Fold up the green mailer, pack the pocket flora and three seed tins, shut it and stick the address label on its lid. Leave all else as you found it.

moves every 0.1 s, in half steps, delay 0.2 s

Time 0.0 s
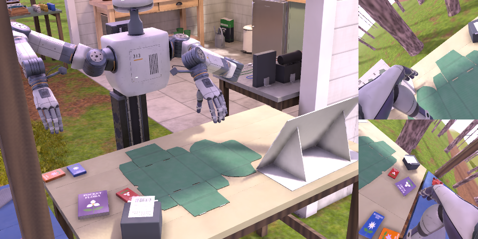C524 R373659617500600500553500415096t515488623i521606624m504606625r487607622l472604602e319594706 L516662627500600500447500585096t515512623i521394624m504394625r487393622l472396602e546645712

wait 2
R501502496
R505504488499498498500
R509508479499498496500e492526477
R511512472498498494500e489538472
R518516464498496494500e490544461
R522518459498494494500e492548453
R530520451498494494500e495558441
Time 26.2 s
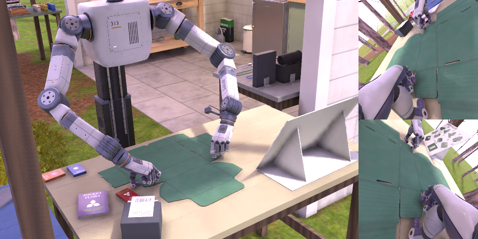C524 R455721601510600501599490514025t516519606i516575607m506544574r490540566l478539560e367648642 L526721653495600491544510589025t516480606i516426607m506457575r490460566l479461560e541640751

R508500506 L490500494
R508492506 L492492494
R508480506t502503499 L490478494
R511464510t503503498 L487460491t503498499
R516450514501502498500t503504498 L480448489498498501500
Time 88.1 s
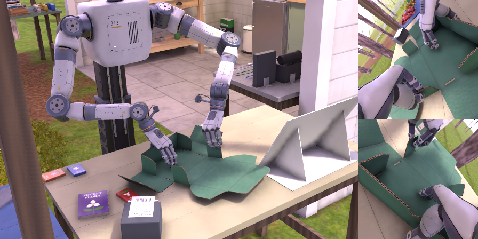C524 R468714641490599506588512453096t515491623i521604625m504607625r488607622l472603603e369659654 L521704649518598489553500584000t514464624i521451625m504449624r487450622l473451610e548626746

L452516531480500470500
L456524528482500470500
Rm498490502 L460532527482498470500t508486495r501504498
L463538524482498472500
L469544523485500473500
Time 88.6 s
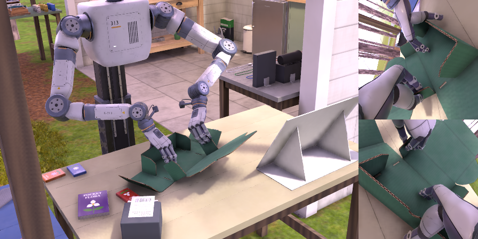C524 R468714642490599506588512454096t515491623i521604625m505607625r488607622l472603603e369659654 L512703655540588474554500584000t511464624i521451625m504449624r487450622l473451610e543638757

Rt501504501 L476544519486500477500
L487544512490498484500t509485495i500506498r500502499l500501499
L495540503493498489500
L502536499495498489500
L505530497495500489500
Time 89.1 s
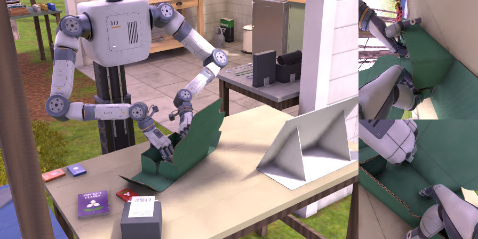C524 R468714642490599506588512454096t515492623i521604625m504606625r488607622l472603603e369659654 L505709659559571461554501584000t512465624i521452625m504450624r488450621l473450610e533651763

Rt501502501 L507524496493500487500e484514502
L509518496492498486500
hold
L510514497499498496500
Rt501502500
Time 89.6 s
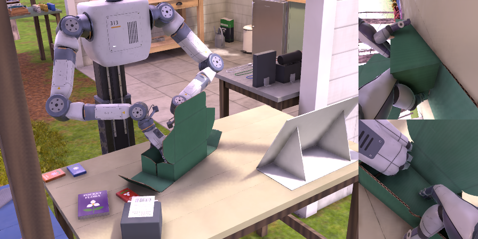C524 R468714642489599506588512454096t516492624i521604625m504606625r488607622l472603603e369659654 L503713659567560457554501584000t515464624i521451625m504450624r487450621l472451609e528655764

hold
Rt501503501m499491503 L510516497499500496500
hold
hold
Rt500503501m500492502 Lt504486496i499508497l501501500
Rt500502500
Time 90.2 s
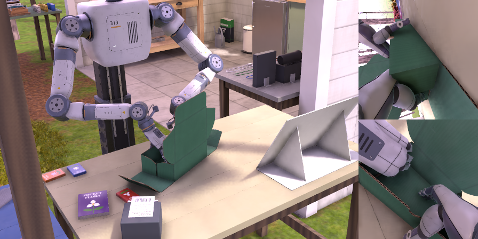C524 R468714642490599506588512454096t516492624i521604625m504606626r488607622l472603603e369659654 L503713659568559456554501584000t515464624i521451625m504450624r487450621l472451609e528655764

hold
hold
Rt499500500m500493502
Rm500493501
Rt499500500m500494501
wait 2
R494520500 L510514499
Rt501500500e506506498 Le499510502
Re505512497 Le501514504
Rm499494502e504518493 Le503520503
R494518500e504522493 Le505524505
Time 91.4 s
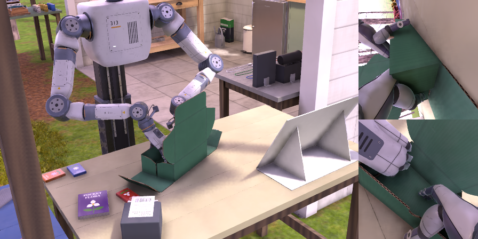C524 R468714642489599506588512453096t515493624i521604625m504606625r488607622l472603603e369659654 L503713659568560457554501584000t515464624i522451625m504450624r487450621l473451610e528655764

Re504528491 Le507528504
Rm499494502e506532490 L510512497e509530504
Re505534488 Le511532503
Re507534488 Le511534503
Re507534488 Le511534501
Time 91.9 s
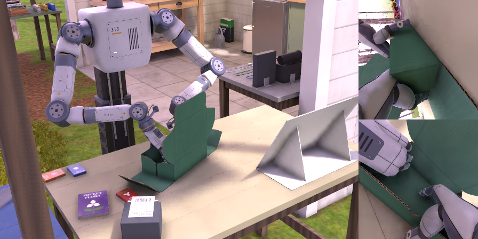C524 R468714642489599506588512453096t516493624i521604625m504606625r488607622l472603603e369665652 L503713659568560457554501584000t515464624i522451625m504450624r487450621l473451610e531660764

Rt499500500e509534487 Le511534501
Rm499495502e510534489 L510514497e509534502
R496520499e510532489 Le509532502
Re508528492 Le506528500
Re508524492 Le504524501
